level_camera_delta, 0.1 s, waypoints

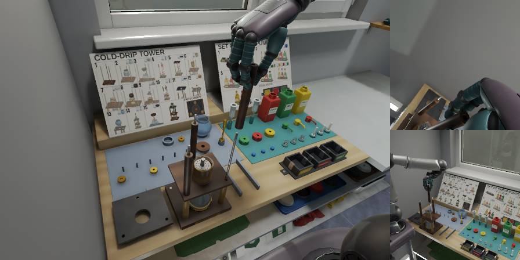R 110 165 361, -3 100 -1, -90 -3 -43, 8, tips 14 34 124, 24 57 125, 5 55 125, -10 40 62, -21 38 55. Base. Camera 1383, 4 63 78, 100 -6 0

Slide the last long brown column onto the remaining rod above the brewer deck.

R501507500500500500492t503515495i498491497m501494497r500500501l500501501 B499500500
